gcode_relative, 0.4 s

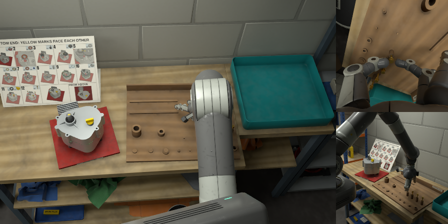R 600 -118 75, 0 0 -100, 94 34 0, 14, tips 0 -19 158, 30 124 157, 0 18 160, -30 119 162. Base. Camera -160 240 1441, 52 -15 -84, -21 -98 4

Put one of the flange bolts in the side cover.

G91 G1 X0.0 Y0.0 Z0.0 A0.0 B0.0 C0.0 S2.3
M100 (thumb) 0.0 6.2 -0.7
M100 (middle) 0.0 -6.9 0.1
